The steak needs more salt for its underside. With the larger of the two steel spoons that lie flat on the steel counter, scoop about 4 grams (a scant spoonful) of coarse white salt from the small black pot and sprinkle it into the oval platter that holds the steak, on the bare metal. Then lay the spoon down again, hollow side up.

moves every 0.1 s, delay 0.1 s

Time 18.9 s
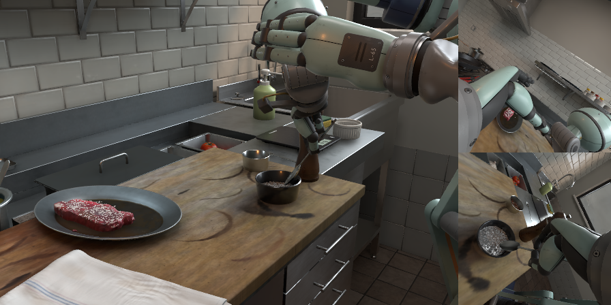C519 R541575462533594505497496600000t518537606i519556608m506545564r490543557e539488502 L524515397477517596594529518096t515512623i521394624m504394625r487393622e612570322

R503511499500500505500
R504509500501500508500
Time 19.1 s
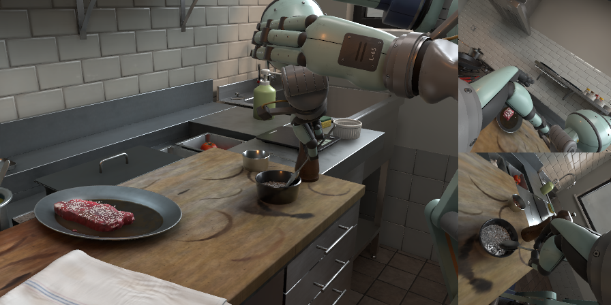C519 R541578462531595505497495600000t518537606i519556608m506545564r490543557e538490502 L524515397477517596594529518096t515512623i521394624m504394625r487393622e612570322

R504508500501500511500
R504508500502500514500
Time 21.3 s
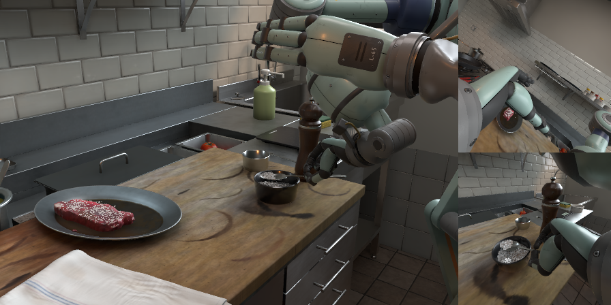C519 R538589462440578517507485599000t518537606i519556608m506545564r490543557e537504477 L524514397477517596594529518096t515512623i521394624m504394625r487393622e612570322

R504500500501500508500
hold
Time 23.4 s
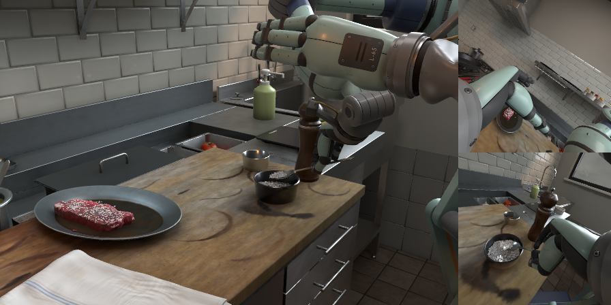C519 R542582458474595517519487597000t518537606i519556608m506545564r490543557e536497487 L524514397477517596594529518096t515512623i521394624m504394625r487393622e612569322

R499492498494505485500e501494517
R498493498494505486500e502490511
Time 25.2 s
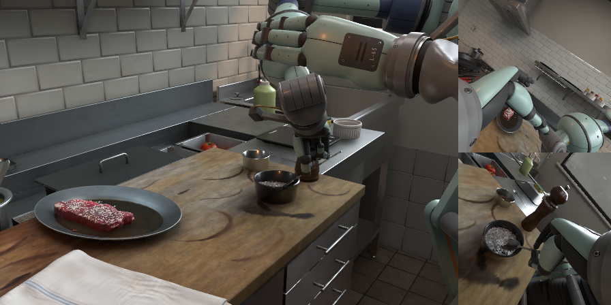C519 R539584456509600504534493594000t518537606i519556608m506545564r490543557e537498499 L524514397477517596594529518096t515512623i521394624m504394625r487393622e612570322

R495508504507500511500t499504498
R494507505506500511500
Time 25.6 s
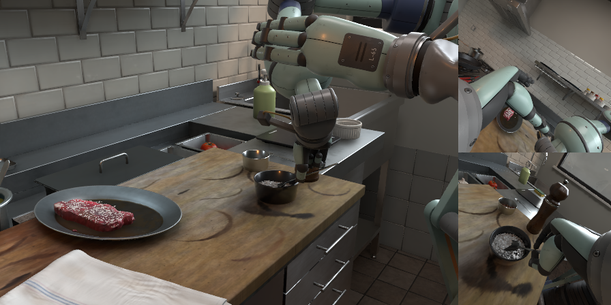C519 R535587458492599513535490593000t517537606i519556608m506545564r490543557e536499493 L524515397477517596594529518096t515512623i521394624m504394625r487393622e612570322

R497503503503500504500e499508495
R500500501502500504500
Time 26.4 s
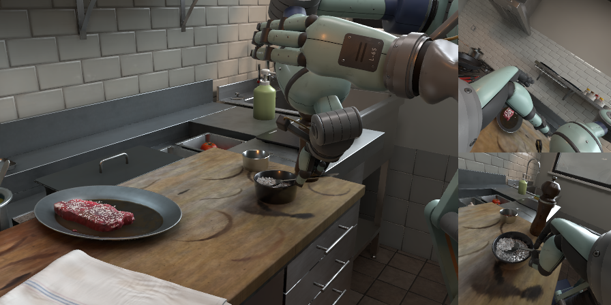C519 R535589458470592526539486591000t517537606i519556608m506545564r490543557e536500484 L524515397477517596594529518096t515512623i521394624m504394625r487393622e612570322

R507501497508500514500
R507501497508500514500
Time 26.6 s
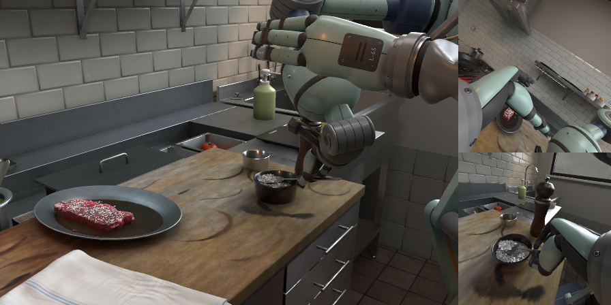C519 R536589458461586532540484590000t517537606i519556608m506545564r490543557e537501479 L524515397477517596594529518096t515512623i521394624m504394625r487393622e612570322

R507500496508499514500e503518480
R506499497508500513500e502524488 Le494499502
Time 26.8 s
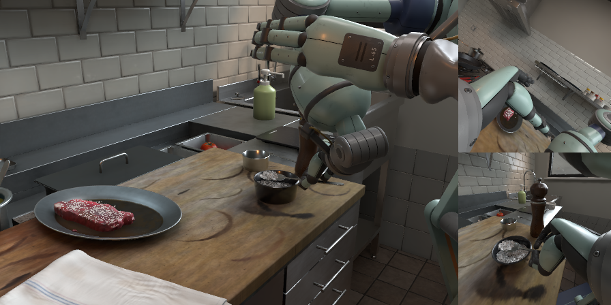C519 R536589457452580537542483589000t517537606i519556608m506545564r490543557e537503474 L524515397477517596594529518096t515512623i521394624m504394625r487393622e612570322

R506500498507500511500e502525492
R504500500504500507500e501515497
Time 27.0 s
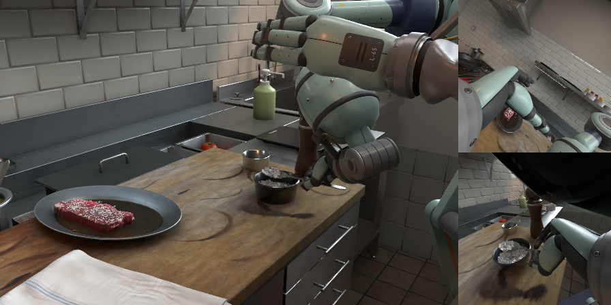C519 R537588456445572542543482588000t517537606i519556608m506545564r490543557e538507471 L524515397477517596594529518096t515512623i521394624m504394625r487393622e612570322

R503499500501500503500
hold
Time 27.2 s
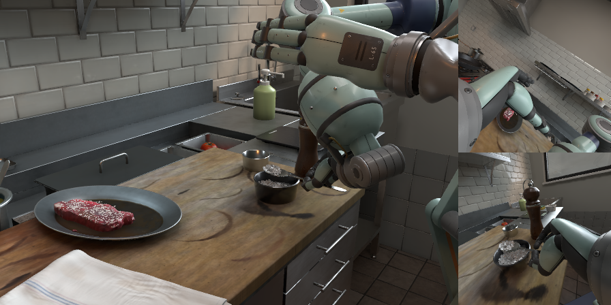C519 R537588457442569543544482588000t517537606i519556608m506545564r490543557e538511470 L524514397477517596594529518096t515512623i521394624m504394625r487393622e612569322

R501499500
hold
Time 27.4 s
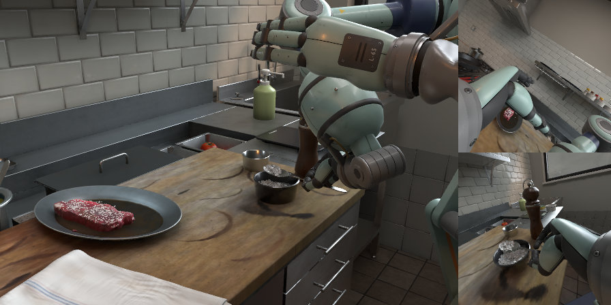C519 R538588456442569543544482588000t517537606i519556608m506545564r490543557e538511470 L524515397477517596594529518096t515512623i521394624m504394625r487393622e612570322

hold
R496497499500497500500e499504505
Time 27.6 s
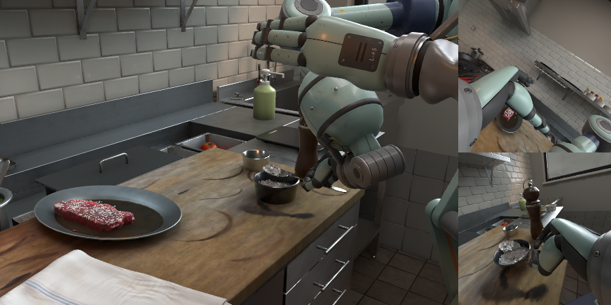C519 R537588456442569543544482588000t517537606i519556608m506545564r490543557e538511470 L524515397477517596594529518096t515512623i521394624m504394625r487393622e612570322

R488495497500493500500
R477493494500488499500
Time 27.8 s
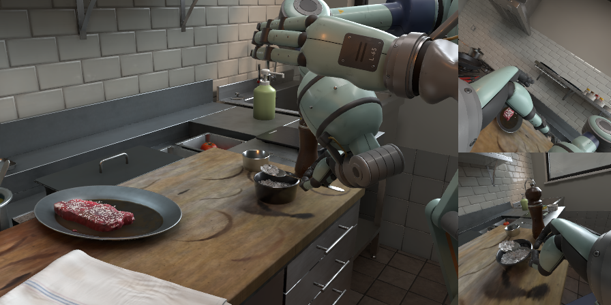C519 R535588456441569541541482589000t517537606i519556608m506545564r490543557e538511470 L524514397477517596594529518096t515512623i521394624m504394625r487393622e612570322

R468491491499484499500
R464491490499483500500
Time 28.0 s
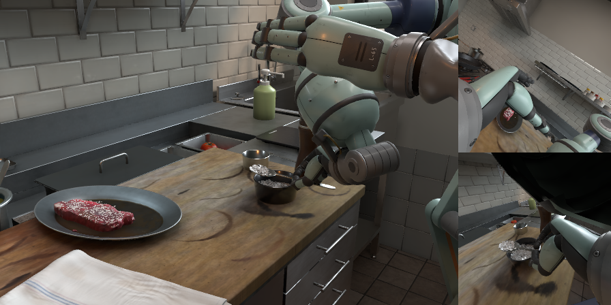C519 R529586454437570535531482593000t517537606i519556608m506545564r490543557e538509471 L524514397477517596594529518096t515512623i521394624m504394625r487393622e612569322

R465493491499482500500
R465496492499482500500e499493506
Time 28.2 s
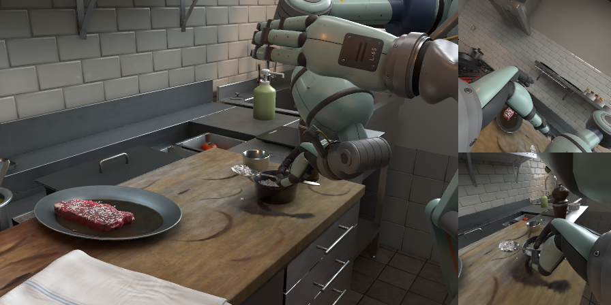C519 R520585451433570526519482597000t517537606i519556608m506545564r490543557e538505471 L524515397477517596594529518096t515512623i521394624m504394625r487393622e612569322

R464498492499482500500e499494507
R464499492499482500500e499493508
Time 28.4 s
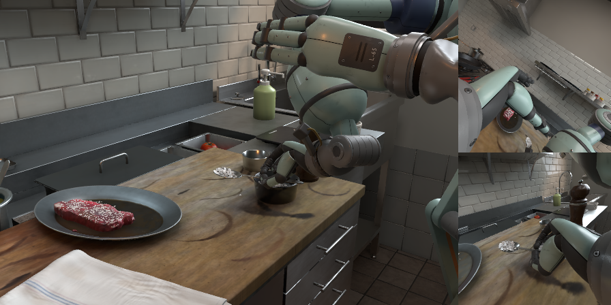C519 R512584449431570516505483598000t517537606i519556608m506545564r490543557e538502473 L524515397477517596594529518096t515512623i521394624m504394625r487393622e612569322

R464499490499482500500e498498512
R463500490499482500500e496508520
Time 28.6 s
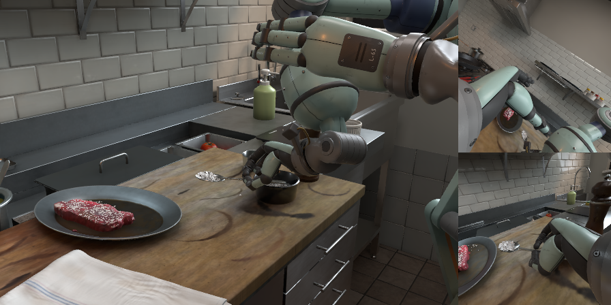C519 R502584446429570504488483598000t517537606i519556608m506545564r490543557e537500476 L524515397477517596594529518096t515512623i521394624m504394625r487393622e612570322

R463502491499482499500e496514524
R463505492499482499500e496518525 Le493499502
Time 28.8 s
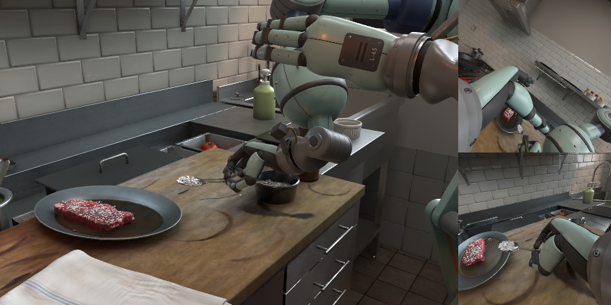C519 R495584444430571496478484596000t517537606i519556608m506545564r490543557e537501478 L524514397477517596594529518096t515512623i521394624m504394625r487393622e612570322

R464508492499482500500e497523524
R468506493499485500500e498523522 Le494497502
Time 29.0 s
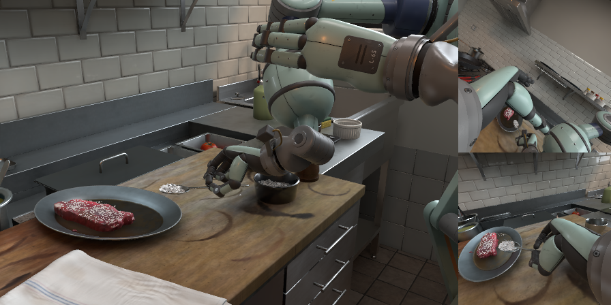C519 R487586441431571487465484592000t517537606i519556608m506545564r490543557e536504484 L524515397477517596594528518096t515512623i521394624m504394625r487393622e612571322

R474511495499487500500e500527520
R480507496499490500500e500520510 L502499500
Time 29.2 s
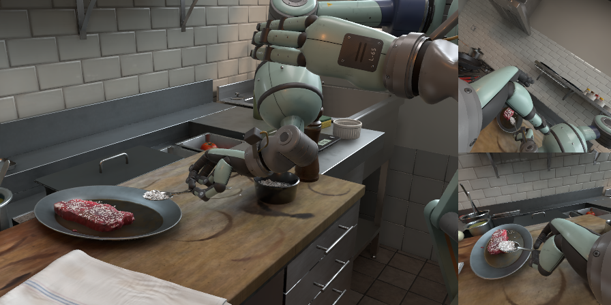C519 R479588439433572479455484588000t517537606i519556608m506545564r490543557e536507489 L524515397477517596594529518096t515512623i521394624m504394625r487393622e612570322

R487505497499493500500 Le493499502
R495505499499496500500
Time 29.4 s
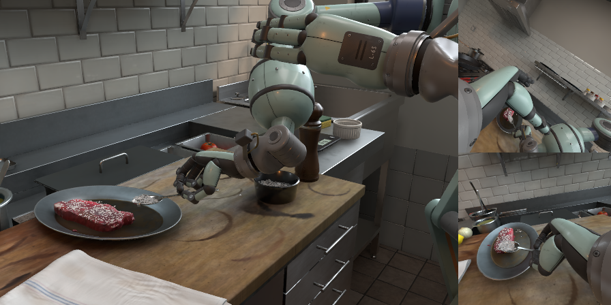C519 R475589438435571475450484585000t517537606i519556608m506545564r490543557e536510492 L524515397477517596594529518096t515512623i521394624m504394625r487393622e612569322

R499497499
hold
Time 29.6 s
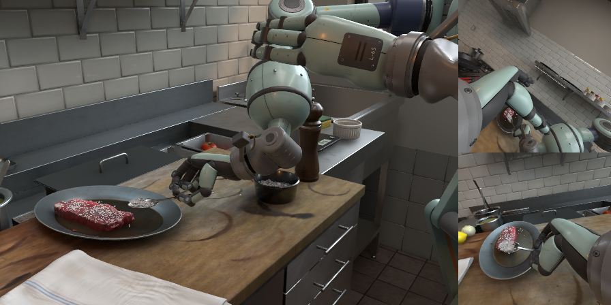C519 R474589438435571472447485584000t517537606i519556608m506545564r490543557e536510493 L524514397477517596594529518096t515512623i521394624m504394625r487393622e612570322

Rt501504498i501497498
hold
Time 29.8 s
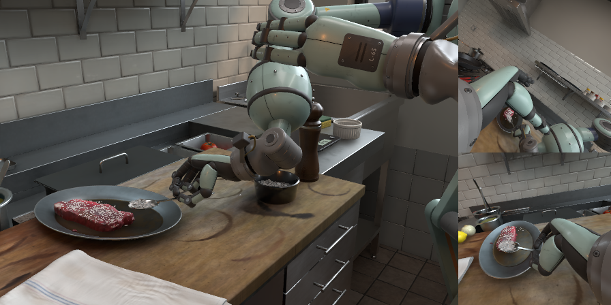C519 R474590438435571472448485584000t517537606i519556608m506545564r490543557e536511493 L524515397477517596594529518096t515512623i521394624m504394625r487393622e612570322

hold
hold
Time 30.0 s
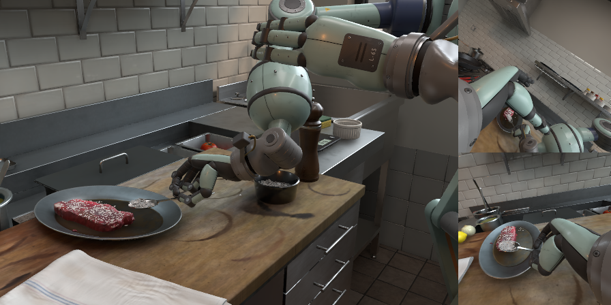C519 R474590438435571472448485584000t518537606i519556608m506545564r490543557e536511493 L524515397477517596594529518096t515512623i521394624m504394625r487393622e612570322

hold
hold
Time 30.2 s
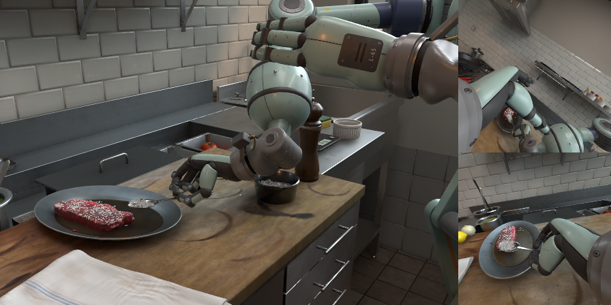C519 R474590438435571472448485584000t518537606i519557608m506545564r490543557e536511493 L524515397477517596594529518096t515512623i521394624m504394625r487393622e612570322

hold
R505498505502500498500
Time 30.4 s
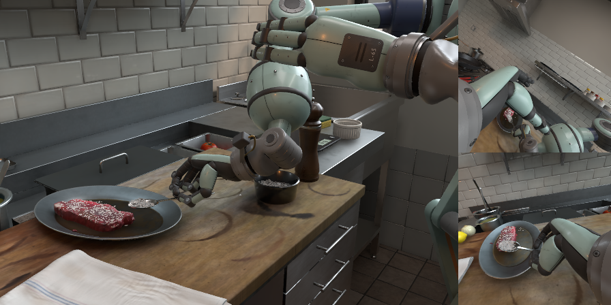C519 R474590438435571472448485584000t518537606i519557608m506545564r490543557e536511493 L524515397477517596594529518096t515512623i521394624m504394625r487393622e612570322

R509496510504501495500
R514494516506502492500
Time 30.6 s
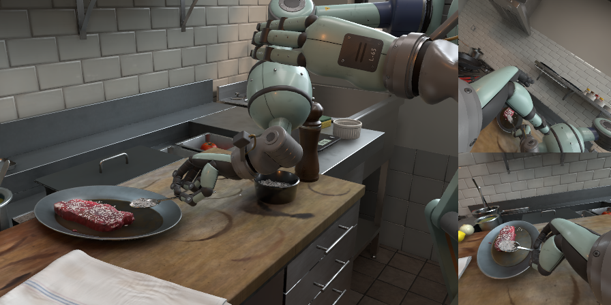C519 R475589439437573474447484584000t518537606i519557608m506545564r490543557e536510493 L524515397477517596594529518096t515512623i521394624m504394625r487393622e612570322

R517494519508502489500
R515494517509502486500
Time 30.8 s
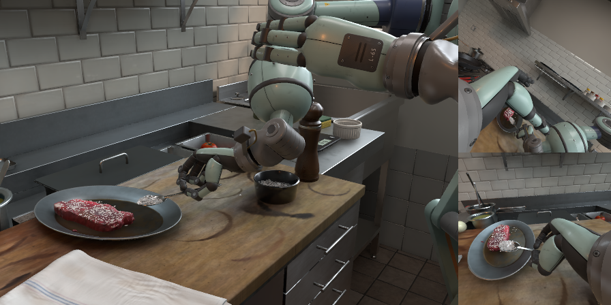C519 R478589443442578479448484584000t518537606i519557608m506545564r490543557e536508495 L524515397477517596594529518096t515512623i521394624m504394625r487393622e612570322

R511495513509502485500
R507496509509501485500
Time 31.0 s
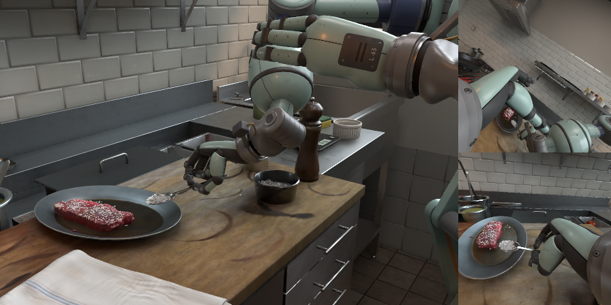C519 R481588447450586485447484583000t518537606i519557608m506545564r490543557e536504498 L524515397477517596594529518096t515512623i521394624m504394625r487393622e612570322

R504496506508500486500
R500495503507500487500
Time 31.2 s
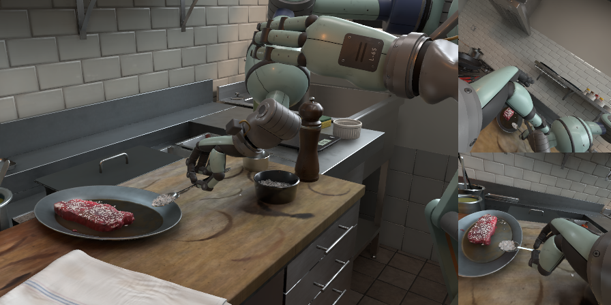C519 R483587449460591491446484583000t518537606i519557608m506545564r490543557e536502498 L524515397477517596594529518096t515512623i521394624m504394625r487393622e612570322

R496493502507500488500
R494492501506500489500
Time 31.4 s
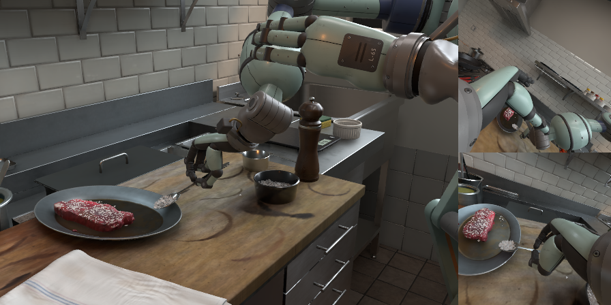C519 R482586450471596497444485582000t518537606i519557608m506545564r490543557e536500496 L524515397477517596594529518096t515512623i521394624m504394625r487393622e612570322

R493492501506500490500
R493493502506500491500
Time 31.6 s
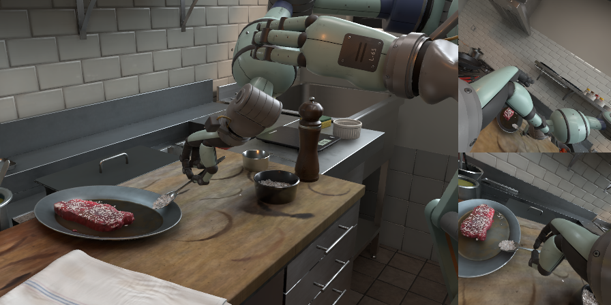C519 R481585450477597501443486581000t518537606i519557608m506545564r490543557e536499496 L524515397477517596594529518096t515512623i521394624m504394625r487393622e612570322

R492493502505500491500e499512489
R492493502505500491500e499518491
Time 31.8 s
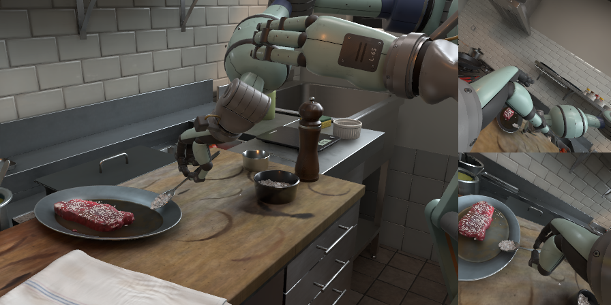C519 R479584451484599505442486580000t518537606i519557608m506545564r490543557e536499494 L524515397477517596594529518096t515512623i521394624m504394625r487393622e612570322

R492494503505500491500
R491493503505500491500
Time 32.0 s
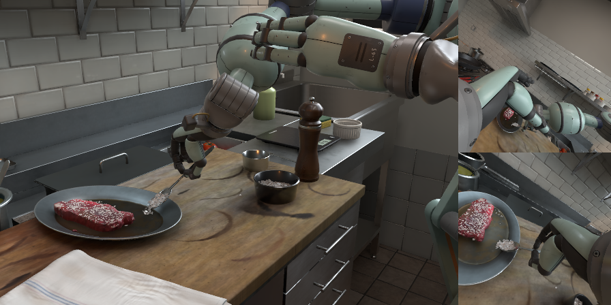C519 R476582452493599510441488580000t518537606i519557608m506545564r490543557e536502492 L524515397477517596594529518096t515512623i521394624m504394625r487393622e612570322

R491492502505500491500
R491492501505500491500
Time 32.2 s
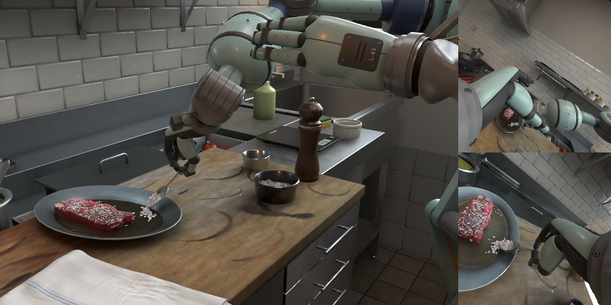C519 R475581452499599513440489580000t518537606i519557608m506545564r490543557e536502491 L524515397477517596594529518096t515512623i521394624m504394625r487393622e612570322

R491492502506500491500
R491492501506500491500
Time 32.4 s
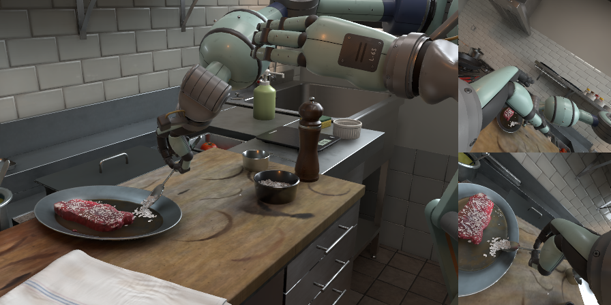C519 R472580452506598517440490579000t518537606i519557608m506545564r490543557e536502487 L524515397477517596594529518096t515512623i521394624m504394625r487393622e612570322

R491492500506499490500
R493493500505499491500
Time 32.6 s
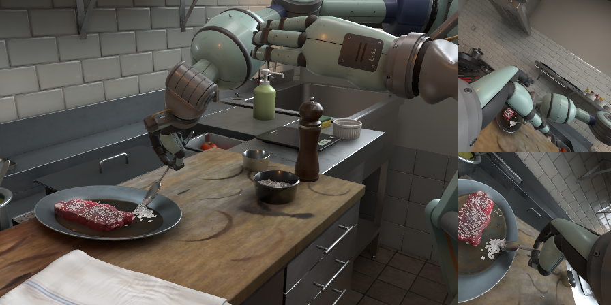C519 R470578453513597522439491579000t518537606i519557608m506545564r490543557e536504482 L524515397477517596594529518096t515512623i521394624m504394625r487393622e612570322

R496494500504500493500
R499495501504500493500
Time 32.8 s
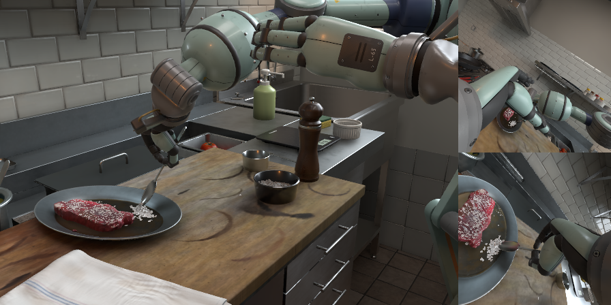C519 R468577453520595525438492578000t518537606i519557608m506545564r490543557e537506476 L524515397477517596594529518096t515512623i521394624m504394625r487393622e612570322

R503495503503500495500
hold
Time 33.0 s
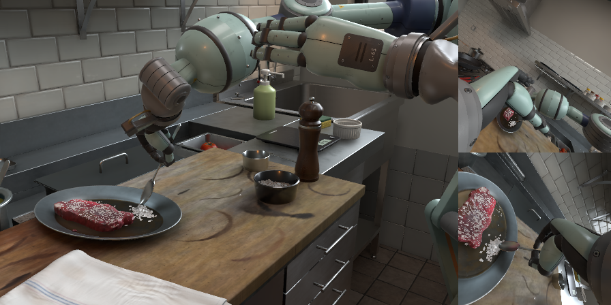C519 R467576452526593528438494578000t518537606i519557608m506545564r490543557e539510468 L524515397477517596594529518096t515512623i521394624m504394625r487393622e612570322

hold
hold
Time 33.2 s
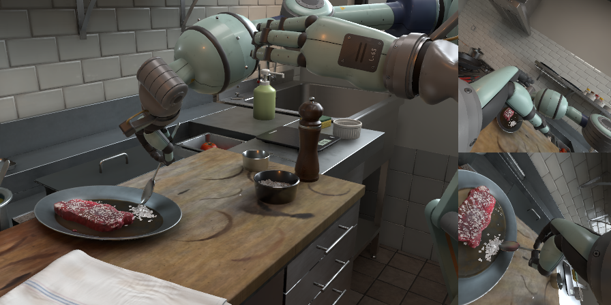C519 R467576452526592528438493578000t518537606i519557608m506545564r490543557e539510468 L524515397477517596594529518096t515512623i521394624m504394625r487393622e612570322

hold
hold
R506499503
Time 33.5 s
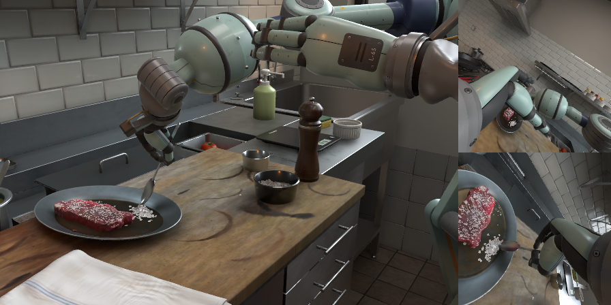C519 R467576453525592528438493578000t518537606i519557608m506545564r490543557e539510468 L524515397477517596594529518096t515512623i521394624m504394625r487393622e612570322

hold
hold
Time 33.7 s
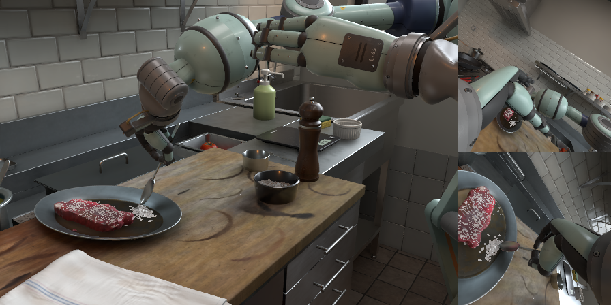C519 R467576453525593528438493578000t518537606i519557608m506545564r490543557e539510468 L524515397477517596594529518096t515512623i521394624m504394625r487393622e612570322

hold
hold
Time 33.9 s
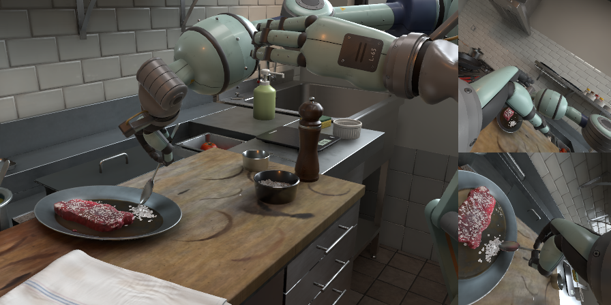C519 R467576453525592528438493578000t518537606i519557608m506545564r490543557e539510468 L524515397477517596594529518096t515512623i521394624m504394625r487393622e612570322

R509491508500502501500e502511497
R512483512500504502500e498506509
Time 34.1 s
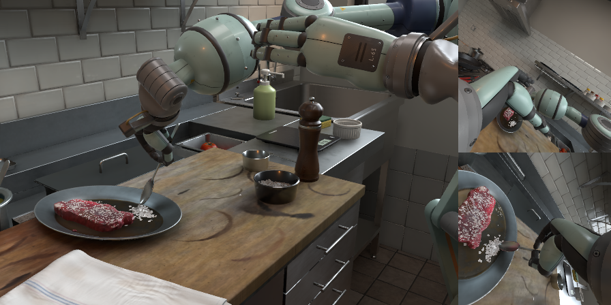C519 R467576453525593528438493578000t518537606i519557608m506545564r490543557e539510468 L524515397477517596594529518096t515512623i521394624m504394625r487393622e612570322

R515483519499507502500e497497515
R521485527499510503500
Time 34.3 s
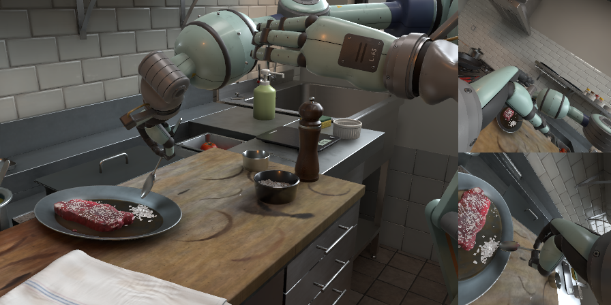C519 R468573455525593528440492580000t518537606i519557608m506545564r490543557e537509474 L524515396477517596594529518096t515512623i521394624m504394625r487393622e612570322

R525486533499513505500
R528489537499515505500e499492535
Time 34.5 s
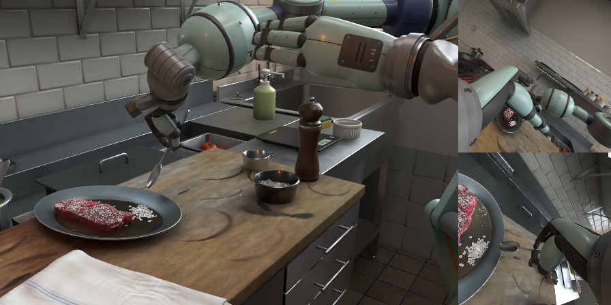C519 R471570460524594525446491584000t518537606i519557608m506545564r490543557e536505482 L524515397477517596594529517096t515512623i521394624m504394625r487393622e612570322

R529494540499517505500e502487531
R531498543499518506500e504488533
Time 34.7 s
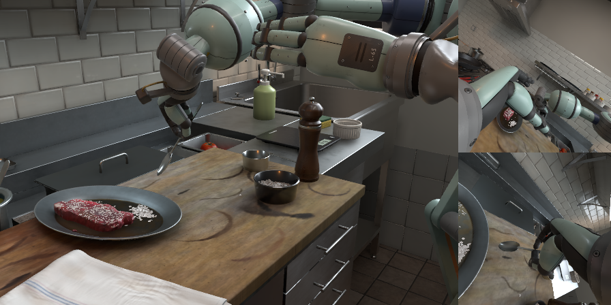C519 R477567468522595522456490589000t518537606i519557608m506545564r490543557e536501493 L524515397477517596594529517096t515512623i521394624m504394625r487393622e612570322

R531500543499518506500e506495535
R531501543499518505500e508493532
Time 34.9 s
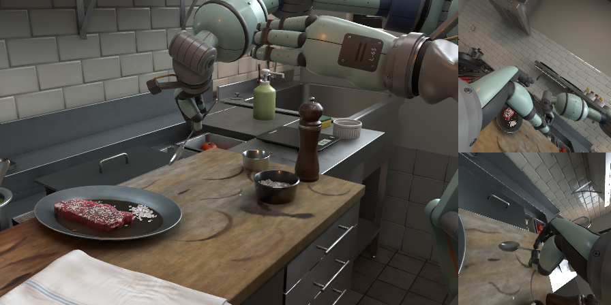C519 R483567476520596518468489594000t518537606i519557608m506545564r490543557e537496503 L524515397477517596594529517096t515512623i521394624m504394625r487393622e612570322

R532503543499518505500e509494530
R532502543499518506500
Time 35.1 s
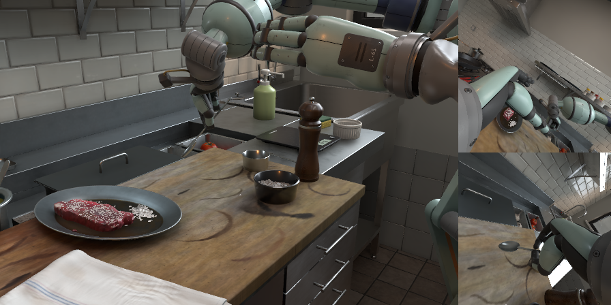C519 R489568486518597514482489598000t518537606i519557608m506545564r490543557e540493513 L524515397477517596594529517096t515512623i521394624m504394625r487393622e612570322

R531502543499518506500
R531503543499518505500
